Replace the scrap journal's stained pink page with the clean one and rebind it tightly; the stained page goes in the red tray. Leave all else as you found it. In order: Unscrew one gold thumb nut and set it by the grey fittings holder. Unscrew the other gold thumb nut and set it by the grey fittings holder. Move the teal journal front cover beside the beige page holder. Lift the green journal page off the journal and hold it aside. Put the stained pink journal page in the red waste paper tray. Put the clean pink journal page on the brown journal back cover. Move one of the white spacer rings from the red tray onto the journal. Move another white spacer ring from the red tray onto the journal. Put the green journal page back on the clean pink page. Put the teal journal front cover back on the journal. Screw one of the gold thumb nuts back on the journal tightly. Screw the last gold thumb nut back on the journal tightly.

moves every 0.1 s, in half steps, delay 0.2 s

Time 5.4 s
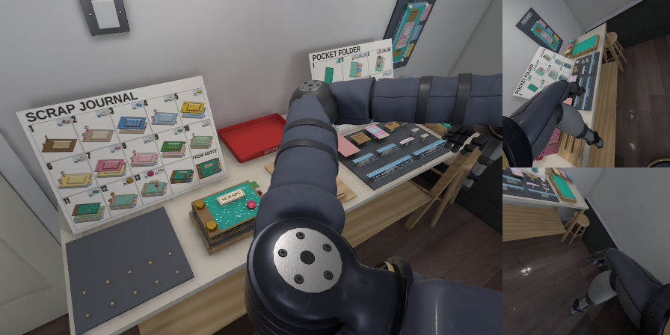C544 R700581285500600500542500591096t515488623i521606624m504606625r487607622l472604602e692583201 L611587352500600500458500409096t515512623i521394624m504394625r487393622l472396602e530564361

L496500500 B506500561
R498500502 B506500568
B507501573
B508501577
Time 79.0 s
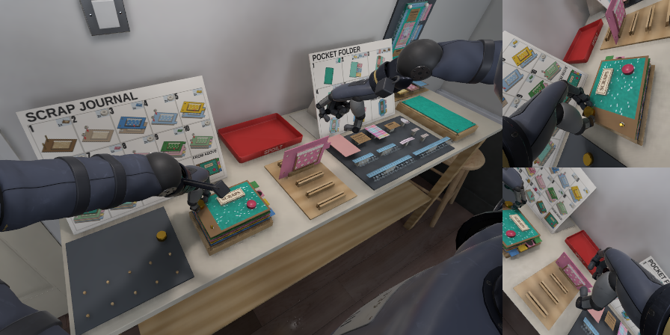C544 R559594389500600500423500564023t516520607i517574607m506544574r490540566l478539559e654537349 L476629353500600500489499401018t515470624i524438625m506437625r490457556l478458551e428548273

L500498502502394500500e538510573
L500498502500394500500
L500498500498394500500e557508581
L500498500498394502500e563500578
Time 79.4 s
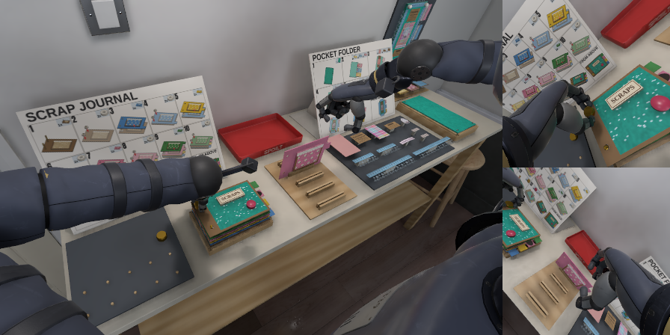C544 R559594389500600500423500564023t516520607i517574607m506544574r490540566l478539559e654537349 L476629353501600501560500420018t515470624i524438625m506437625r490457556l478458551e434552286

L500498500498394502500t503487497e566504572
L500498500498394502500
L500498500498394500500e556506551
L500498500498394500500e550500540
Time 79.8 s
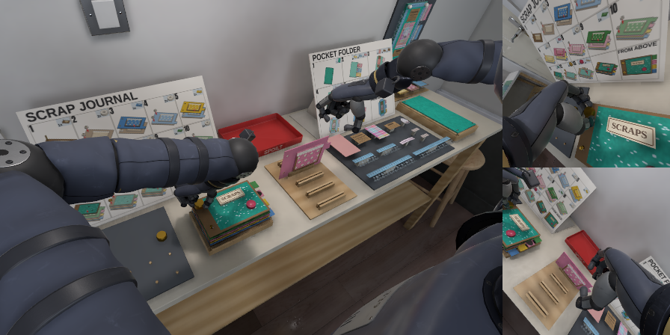C544 R559594389500600500423500564023t516520607i517574607m506544574r490540566l478539559e654537349 L476629354500600501599500485018t515470624i524438625m506437625r490457556l478458551e446555300

L500498500500406500500e545490532
L500498500498444500500
hold
hold
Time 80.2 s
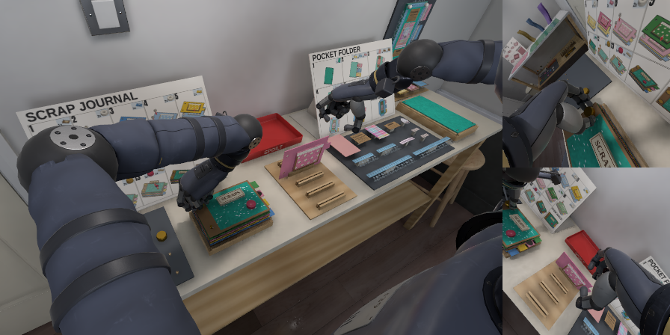C544 R559594389500600500423500564023t516520607i517574607m506544574r490540566l478539559e654537349 L476629354499600501586500552018t516470624i524438625m506437625r490457556l478458551e454554307

L500498498500514500500t501488497i499504499m499507498
L498498498500532500500t500494499i499502500m500503499
L498498500500564500500t500501500i500499500m500499500e482476482
L498500500500592500500t499502500i500499500m501498500
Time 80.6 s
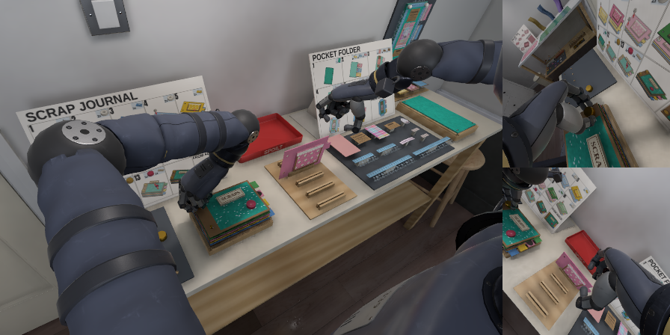C544 R559594389500600500423500564023t516520607i517574607m506544574r490540566l478539559e654537349 L476629353500600500588500548018t517470624i524437625m506438625r490457556l478458551e454553306

L500500500500608500500t499503500i501497500m500496500e463462459
L500500498500610500500t499503500i500496500m500496500
L500500498500610500500t499504500i500495500m500494500r500501502l500501501
L500500498500610500500t499503500m500496500r500502506l501503503e440482428
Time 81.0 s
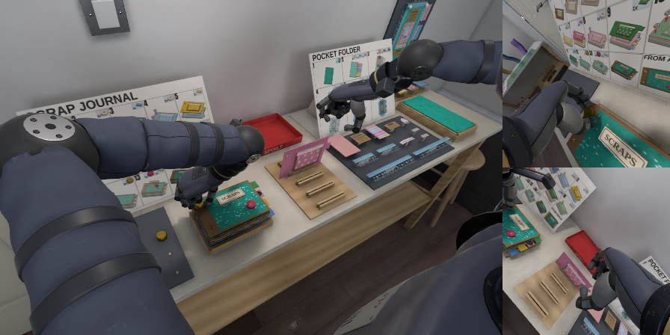C544 R559594389500600500423500564023t516520607i517574607m506544574r490540566l478539559e654537349 L476629354500600500598500482024t516474625i524435625m506435625r490457556l478458551e446546298

L500500498500610500500i500497500r500502504l500502504
L502500498500610498500t499500500r500503504l501502506e445492419
L500500500500608498500r500502504
L500500500500604498500l501500504e467488436
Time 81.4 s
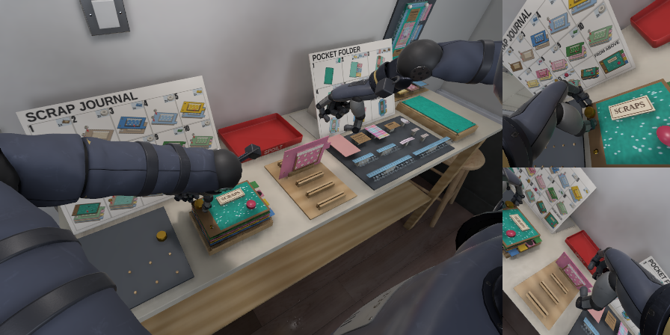C544 R559594389500600500423500564023t516520607i517574607m506544574r490540566l478539559e654537349 L476629353499600500555500416031t516477625i524431625m506430625r490459560l478460554e434544283

L498498500500580498500l500500502
L498498502500554498500r500500502l500500502
L500500502500540498500
L500500500500536500500r500499501e517466506
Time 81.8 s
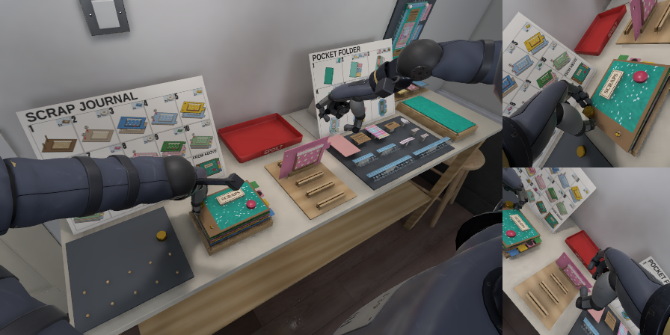C544 R559594389500600500423500564023t516520607i517574607m506544574r490540566l478539559e654537349 L476629353500600500491500400031t515476625i524430625m506430625r490461564l479461559e430540274

L500500500500536500500r500499501
L500498502500536500500e511482505
L500500502500538500500
L498500500500540500500e460572477
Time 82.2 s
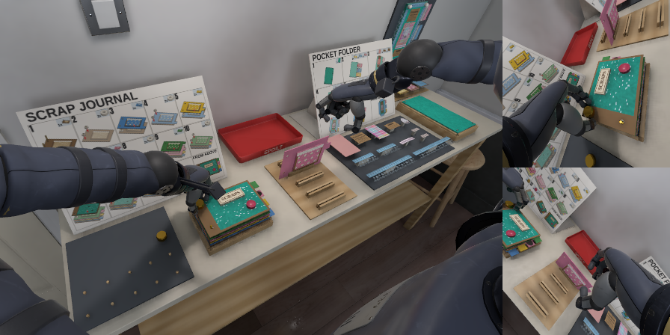C544 R559594389500600500423500564023t516520607i517574607m506544574r490540566l478539559e654537349 L476629353500600500464500407031t515476625i524430625m506430625r490460566l479461560e434535275

L498500498500542500500
L496500498500544500500
L500500500500544500500
L502500500500558500500
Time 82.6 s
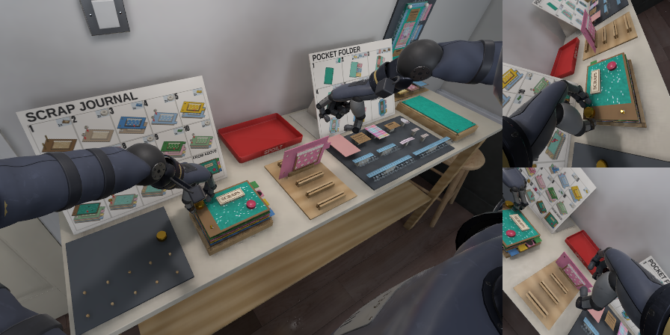C544 R559594389500600500423500564023t516520607i517574607m506544574r490540566l478539559e654537349 L476629353499600500439499421031t515476625i524430625m506430625r490460566l479461560e427549271

L502500500500578500500
L500502500500592498500e516554548
L500502500500602500500
L500500500500610500500e547526582
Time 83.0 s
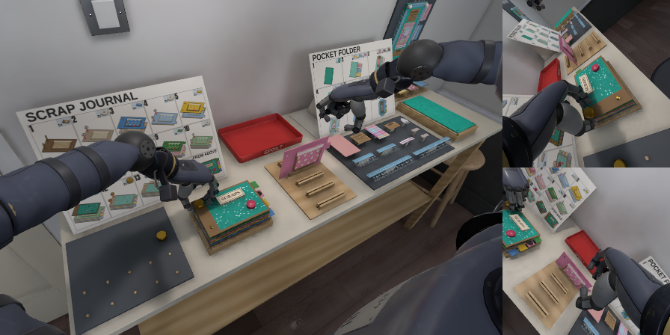C544 R559594389500600500423500564023t516520607i517574607m506544574r490540566l478539559e654537349 L476629353499600500409499458031t515476625i524430625m506430625r490460566l479461560e427562276

L502500500500612500500
L500500500500612502500e566510589
L498500500500612502500
L498498500500612502500e570494571
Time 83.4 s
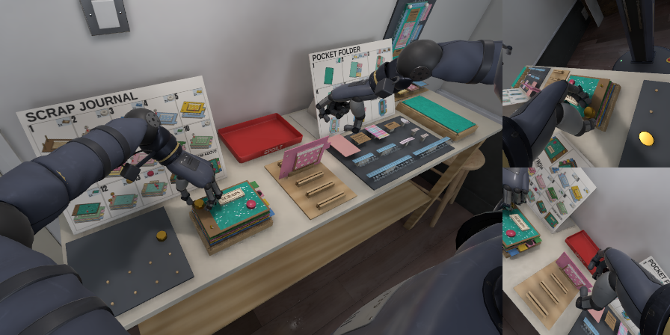C544 R559594389500600500423500564023t516520607i517574607m506544574r490540566l478539559e654537349 L476629353501600501407501536031t515476625i524430625m506430625r490460566l479461560e438567293

L500500500500610504500
L500500502502610504500e559484549
L498500502502612504500
L498498500500596504500e532480522
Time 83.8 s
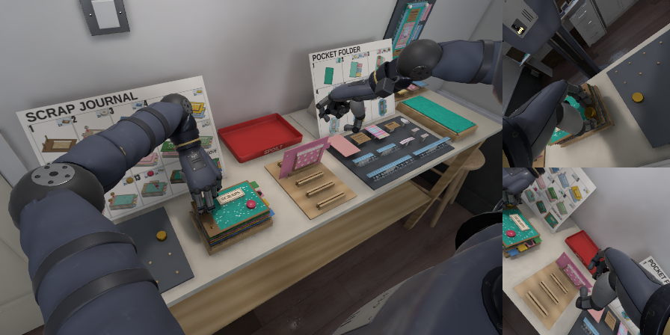C544 R559594389500600500423500564023t516520607i517574607m506544574r490540566l478539559e654537349 L477629353502600500462500593031t515476625i524430625m506430625r490460566l479461560e451566306

L498500500500554504500
hold
hold
hold
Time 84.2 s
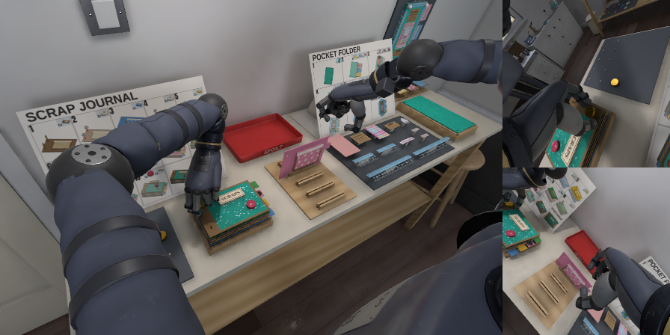C544 R559594389500600500423500564023t516520607i517574607m506544574r490540566l478539559e654536349 L477629353501600500516500599031t515476625i524430625m506430625r490460566l479461560e455563308

hold
Lt500496500i500502500m500503500
Lt500494500i500504500m500505500
Lt500494500m500505500
Lt500495500i500504500m500505500
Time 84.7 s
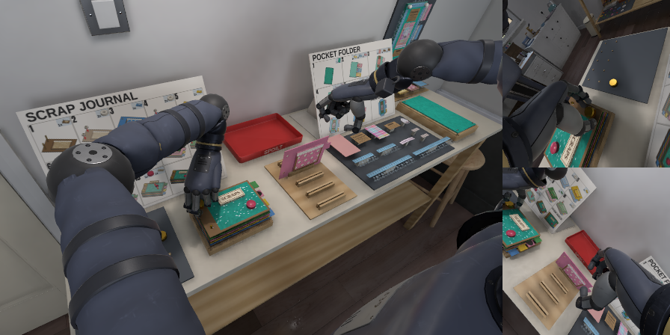C544 R559594389500600500423500564023t516520607i517574607m506544574r490540566l478539559e654537349 L476629353500600500516500599029t515475625i524431625m506431625r490460566l479461560e455563309

Lt500500499i500504501
Lt500497499i500499500m500501500
Lt501492498i499501500m500502499r500500499l500500499
Lt501486496i499503498m500504497r500500497l501500497
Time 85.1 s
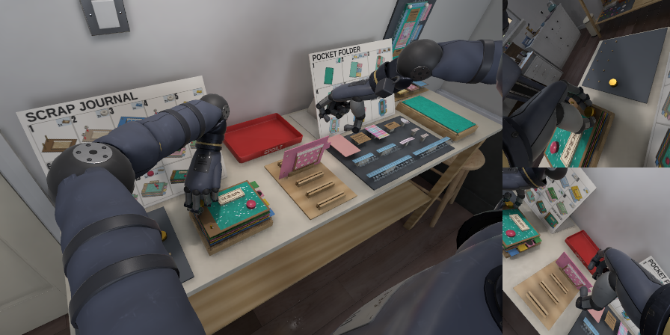C544 R559594389500600500423500564023t516520607i517574607m506544574r490540566l478539559e654537349 L476629353500600500515500599021t515472625i524436626m506437626r490460566l479461560e455563309

Lt501484495i499505498m500506497
L498500498t501485496r500500497
Li499505499r500500497l501500497
L498498498
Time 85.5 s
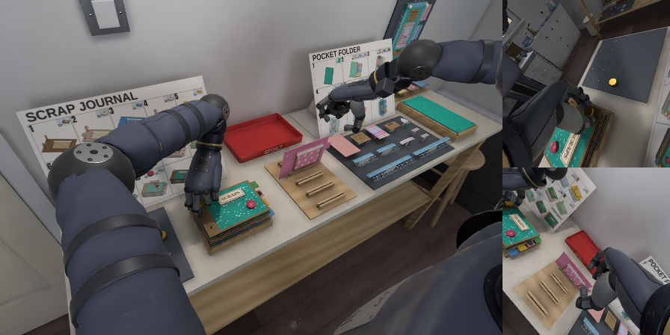C544 R559594389500600500423500564023t516520607i517574607m506544574r490540566l478539559e654537349 L476629354500600500516500599018t515470624i523436624m507437624r490460563l479461557e455563309

Lr500500497
Lr500500497l500500498
L498498498500498500500
L498498498500466500500
L498498498500424500500r500499498l500499498e481512488
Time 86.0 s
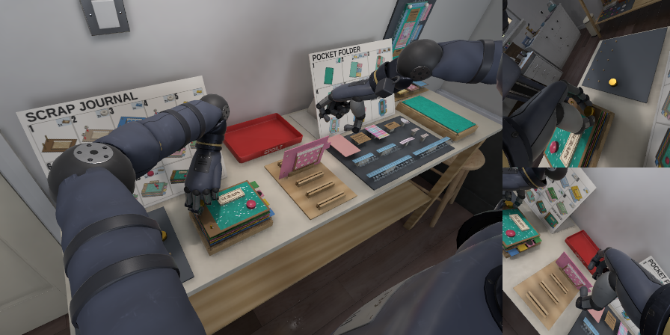C544 R559594389500600500423500564023t516520607i517574607m506544574r490540566l478539559e654537349 L476629354500600500515500599018t515470624i523436625m507438624r491460559l479461554e455563309

L498500498502400500500
L498498498502394500500e452512464
L498498498500392500500t503486496m499506498r499499499l500499499
Re500498500 L498498498500392498500e436502442
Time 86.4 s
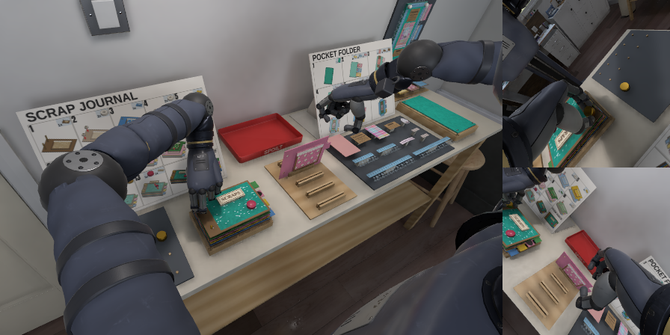C544 R559594389500600500423500564023t516520607i517574607m506544574r490540566l478539559e654537349 L476629353499600501462499592018t514469624i523436625m507437625r491459557l479460552e448566304

L500498498500392498500
L500498498500392498500r500498499l500499500e435490422
L500498498502392498500
L500498500502392498500
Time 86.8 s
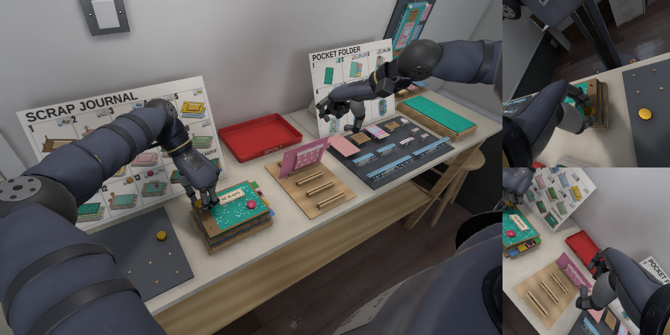C544 R559594389500600500423500564023t516520607i517574607m506544574r490540566l478539559e654537349 L476629353499600500408499539018t514469624i523436625m506438625r490459556l478459551e435566290

L500498500502394498500e455474420
L500498500502394498500
L502498500502406498500e484442452
L502498500502420498500
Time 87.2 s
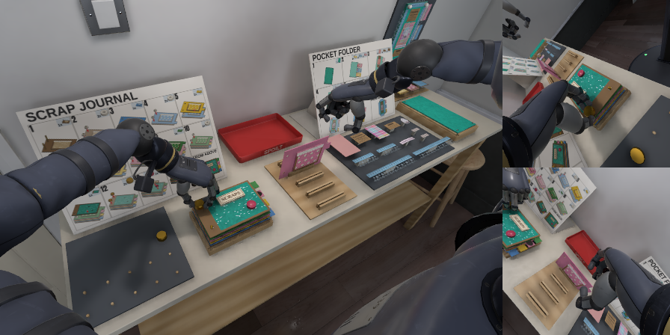C544 R559594389500600500423500564023t516520607i517574607m506544574r490540566l478539559e654537349 L476629353499600500407499463017t514469624i523436625m506438625r490457556l478458551e426560274

L502498502500430500500e517414496
L502498500500438500500
L500498500500450500500e534418516
L500498498500456500500e521456511
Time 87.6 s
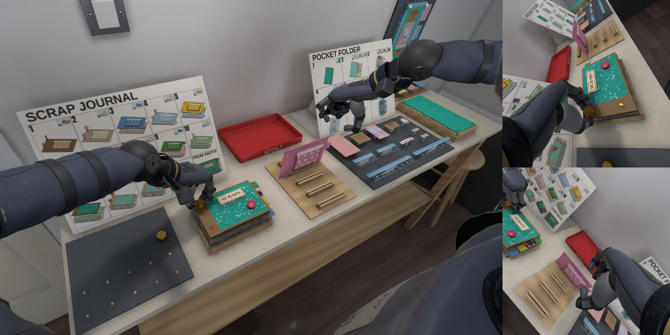C544 R559594389500600500423500564023t516520607i517574607m506544574r490540566l478539559e654537349 L476629353499600500443500418017t515469624i523436625m506438625r490457556l478458551e429543272

L500498498500458500500e500500500
L500500500500456500500e485534494
L502500500500440500500e476564495
L500498502500416500500e481582510
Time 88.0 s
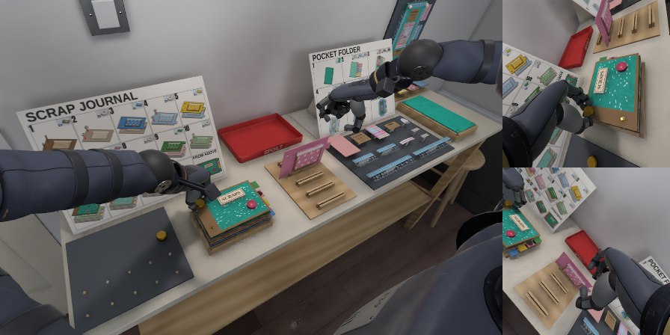C544 R559594389500600500423500564023t516520607i517574607m506544574r490540566l478539559e654537349 L476629353500600500472500404017t514469624i523436625m506438625r490457556l478458551e430541273

L498498502502400500500
L498498502502396500500e529524564
L500500502500394500500i499507498
L500500502500394502500e554506585
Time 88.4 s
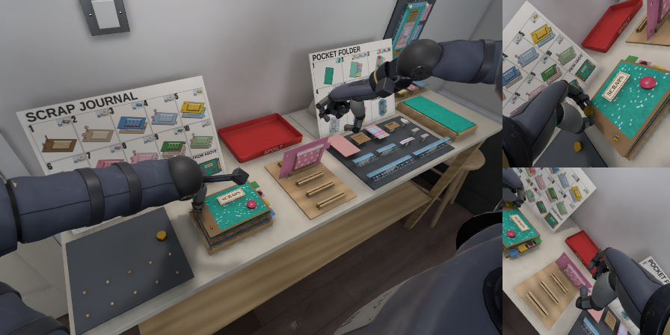C544 R559594389500600500423500564023t516520607i517574607m506544574r490540566l478539559e654537349 L476629353500600500533500405017t516468624i523435625m506438625r490457556l478458551e429552279

L500500502498394502500e562500584
L498500502498394502500e563502576
L498500502498392500500
L498500500498392500500e556512555
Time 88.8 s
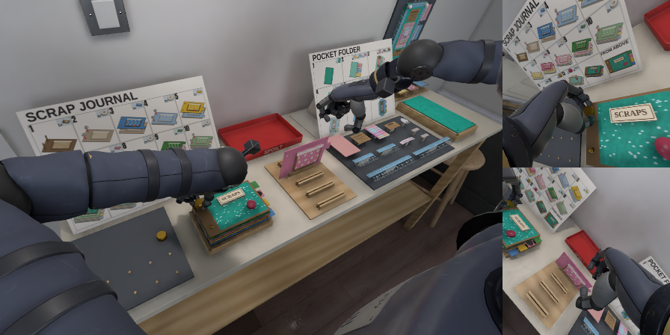C544 R559594389500600500423500564023t516520607i517574607m506544574r490540566l478539559e654537349 L476629353500600501589500455017t516469624i523436625m506438625r490457556l478458551e441554296

L498500500498394500500e557502549
L498500500498394502500t501486496m500504499e552498540
L498496498498420500500e537490527
L498490498498462500500
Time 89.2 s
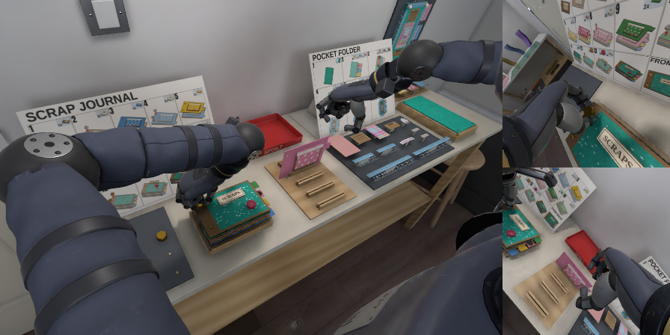C544 R559594389500600500423500564023t516520607i517574607m506544574r490540566l478539559e654537349 L476628354500600501595500531017t515469624i523436625m506438624r490457556l478458551e452555306

hold
hold
L500498500
hold
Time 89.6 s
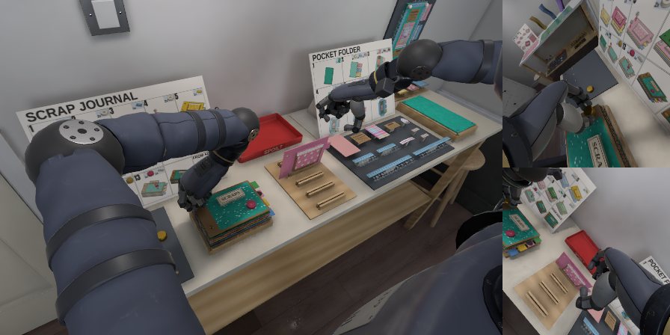C544 R559594389500600500423500564023t516520607i517574607m506544574r490540566l478539559e654537349 L476627353499600500584500555017t515468624i523436625m506438625r490457556l478458551e454554307

Rt501501499
Rt501502499i500498500 L500498498
Rt501505499i501495499m500500498r500500498l501500498 L500494498t501488496
Rt500502500i500498500m500500499r500500499l501500500 L500488500500504500500
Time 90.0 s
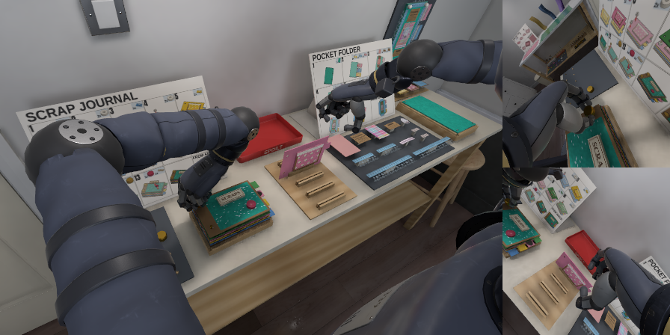C544 R559594389500600500423500564023t516521606i517574607m506544574r490540566l478539559e654537349 L476627353500600500584500555017t515468624i523436625m506438625r490457556l478458551e454554307

Rt500499501i500501501m500499500r500500501 L498484500500510500500
R498500498m500500501r500500501l500500501 L492484499500522500500
R494502497t500498500 L486488498500540500500
R481508492500502500500 L482492500500558500500
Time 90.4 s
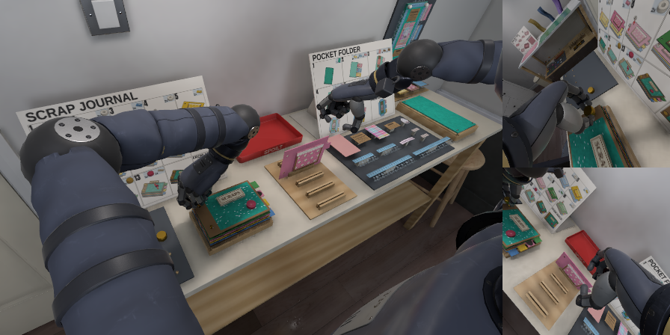C544 R559594389500600500423500564020t517522606i517572608m506543574r490540566l479539559e654537349 L476625353500600500587500550017t515468624i523436625m506438625r490457556l478458551e453551306

R462516483500506500500 L478496497500570500500
R441524475500510500500e438454527 L476500497500578500500e459474455
R421532466500512500500e413448536 L474502497500580500500e456476448
R410538459500514500500e390448541 L474500499500580500500e451482442
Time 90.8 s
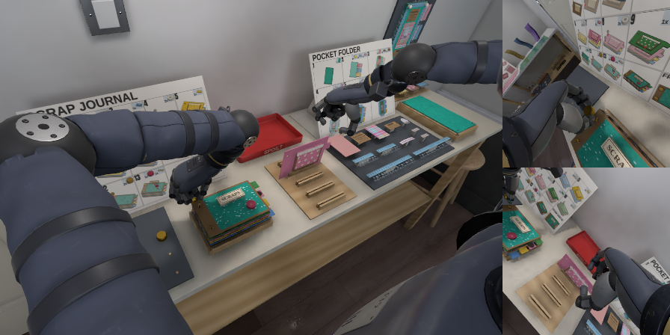C544 R554597387500600500425500566022t517521606i517573608m506544574r490540566l479539559e646530352 L472623353500600500600500507017t515468624i523436625m506438625r490457556l478458551e446547298

R406540458500514500500e380464544 L474500499500580500500e448488433
R404540458500514500500e381494550 L476500499500580500500e446494427
R404540458500514502500e385522555 L476502497500580500500e449500421
R410538461502514502500e392532547 L478500499500576500500e453502422
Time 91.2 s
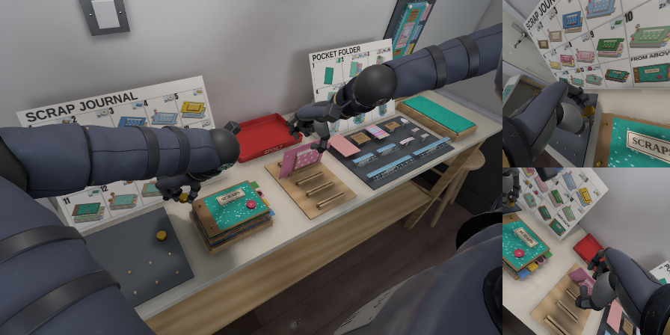C544 R535605378501600500432501573022t517521606i517573608m506544574r490540566l479539559e622523362 L466624353500600500586500450017t515468624i523436625m506438625r490457556l478458551e435544285

R420534464502512502500e410562548 L480500500500570500500e460506431
R433528468500510502500e439600553 L480500498500566498500e468508434
R464516484e471582537 L478500499500570498500e473506436
R490506497500502502500e494536513 L478500499500570500500e480502445
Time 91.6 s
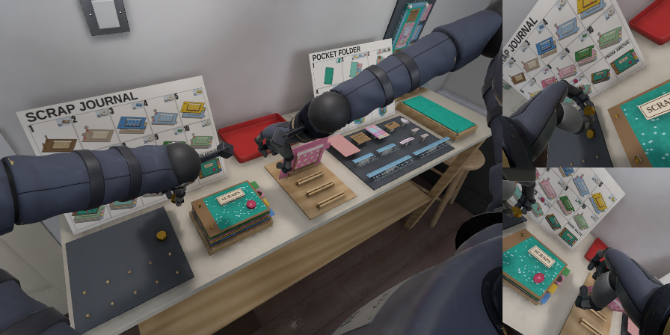C544 R516613370500600501439500579022t517521606i517573608m506544574r490540566l479539559e602536373 L462624352499600500547500412017t515468624i523436625m506438625r490457556l478458551e427545270

L486498498502546500500e490500469
hold
hold
Lt500488497m500505498
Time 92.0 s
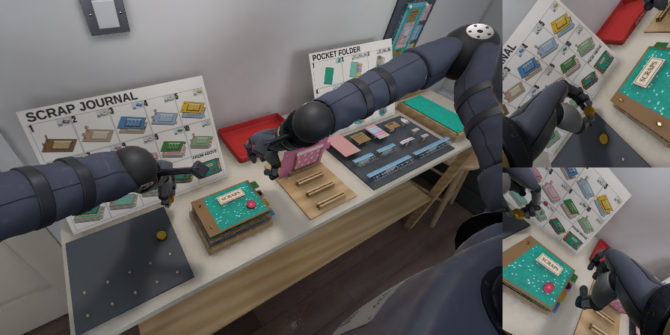C544 R513614369499600501440499580022t517521606i517573608m506544574r490540566l479539559e601540375 L458624352499600500509500400017t515468624i523436625m506438625r490457556l478458551e424545262

R500502500 Lt500491498i499505498m500504498
Lt500497499i500502499m500501499
Lt501501500i500499500m500499500
Lt501502499i500498500m500498500
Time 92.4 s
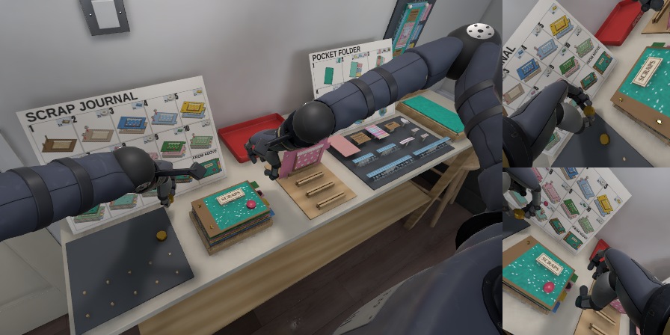C544 R513614369499600500440499580022t517521606i517573608m506544574r490540566l479539559e601541375 L458624352500600500510500400017t514469624i523436625m506438625r490457556l478458551e424545262

Lt501503500i500496500m500497500
Lt500504500i500496500m500496500
Lt500506500i500495500m500493500r500502504l501502502
Lt500505500i500497500r500501504l501503503
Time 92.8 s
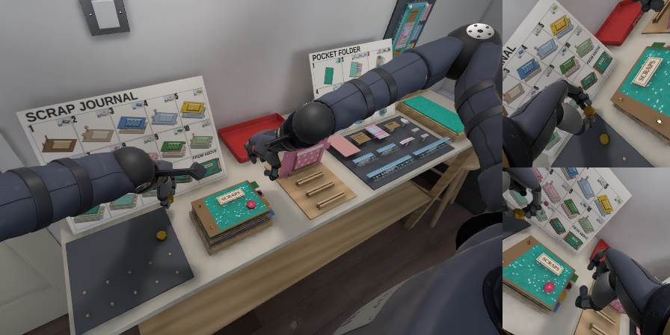C544 R513614369499600500440499580022t517521606i517573608m506544574r490540566l479539559e601541375 L458624352500600500510500400023t515471624i523432625m506435625r490457556l478458551e424545262

Lr500502507l500501504
Ll500501503
Lm501500500r500500504
R502498500 L502500502500504500500t500503500i500498500m501498500r500500502l500500502
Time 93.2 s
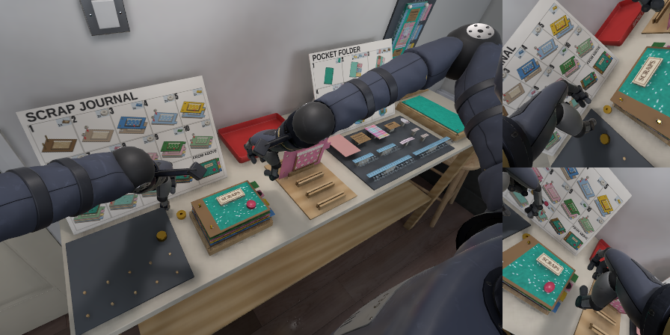C544 R513614369499600500440499580022t517521606i517573608m506544574r490540566l479539559e601541375 L458624352500600500510500400033t515477624i523429625m506428625r490459561l478460555e424545262

R510490501e511488495 L503504504500510500500r500500502l500500502e496516498
R520480502e522472488 L505512507500520498500r500500502e492526499
R532466506e538464482 L509522511498532498500r500500502l501500502e495524507
R543452509498498500500 L512532516498538498500e500518516
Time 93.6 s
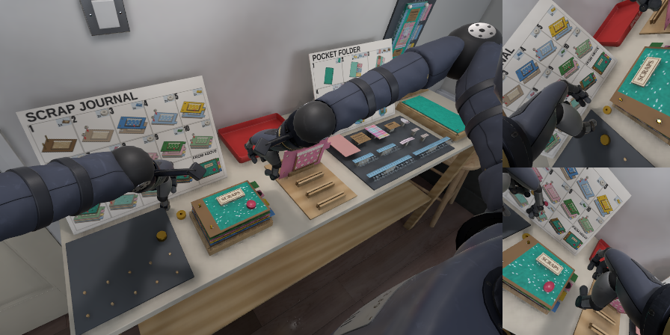C544 R514613369499600500440499580022t517521606i517573608m506544574r490540566l479539559e603538373 L459625353500600500505500400037t515479624i523427625m507427625r490459565l478461557e424548262

R557444513498496498500 L514544516500536498500l500500502e505520527
R569440516500494498500 L512550516500528498500l500500501
R574444519500492500500e599484462 L509552509500516498500
R578450521500492500500e602492456 L503548504500506500500
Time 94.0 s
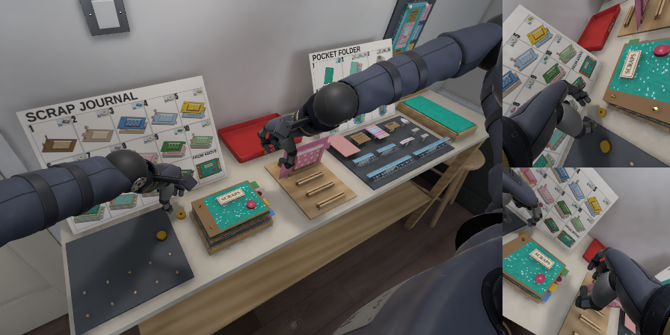C544 R524603371500600500438500579022t517521606i517573608m506544574r490540566l479539559e619533369 L461633356501600499479499402038t515480624i523427625m507426625r490459566l479461559e424552267

R582456522500490500500e602516456 L502540500
R582462522498488498500e597538461 L500530500
R574468523498490498500 L500522500
R558474519500492500500 L500516500
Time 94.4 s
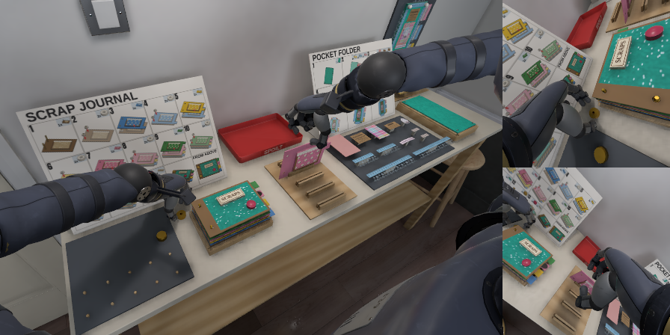C544 R541592376499600500433500574022t517521606i517573608m506544574r490540566l479539559e642536360 L462642357502600499474499403038t515480624i523427625m507426625r490459566l479461559e425557271

R539482511500494500500 L500510500
R523488507500496498500 L498504500e497514496
R512494503
hold
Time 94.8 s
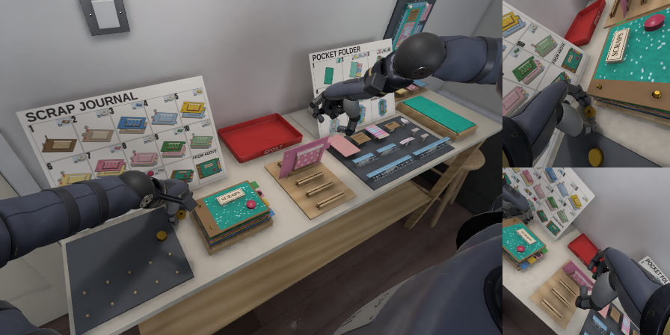C544 R553587379499600500429500571022t517521606i517573608m506544574r490540566l479539559e651542355 L462645357501600499474499403038t515480624i523427625m507427625r490459566l479461559e425559271

hold
hold
Lt500500501
R504500502502502500500 Lm499500501
R511500507502504502500
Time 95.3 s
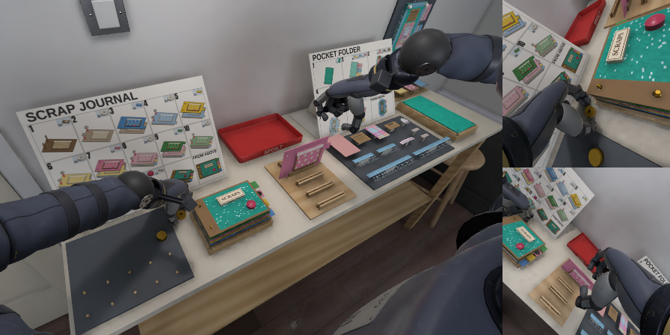C544 R554587379500600500429500570022t517521606i517573608m506544574r490540566l479539559e652542354 L462645357501600499474499403038t515480624i523427625m507427625r490459566l479461559e424560270

R521502513504504502500e518510486
R526502517504506502500e524510481
R530502520505508505500e529512475
R534504520505508507500e531522474 L500502500
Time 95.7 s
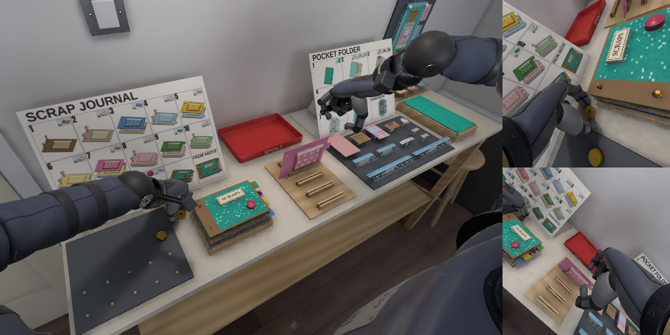C544 R557587382499600502431497573022t517521606i517573608m506544574r490540566l479539559e655544352 L462645357501600499474499403038t515480625i523427625m506427626r490459566l479461559e424560270

R536506518505508507500e536530472
R536510518505508509500e534536472
R530514516505508511500e531544474 Lm500499500
R521518511505504513500e527552477 Lm501499500
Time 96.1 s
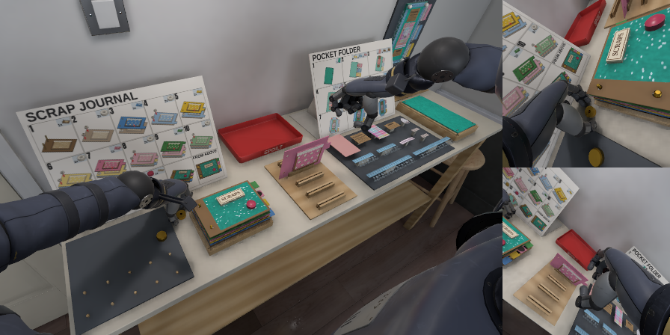C544 R565589386493600506436491576022t517521606i517573608m506544574r490540566l479539559e662550346 L462645357501600499474499403038t515480625i523427625m506427626r490459566l479461559e424560270

R511520505505502513500e522558483
R500520502504498515500e516562488
R488520497504496517500e509564493 Lm500499500
R475518491504492517500
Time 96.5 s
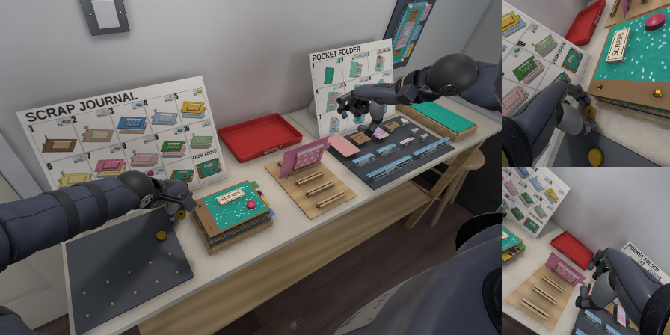C544 R567592388483598509439482577022t517521606i517573608m506544574r490540566l479539559e667563342 L462645357501600499475499403038t515480625i523427625m506427625r490459566l479461559e424560270

R463516486504488517500
R452512480504486517500
R447510475506484515500
R443504473507482513500
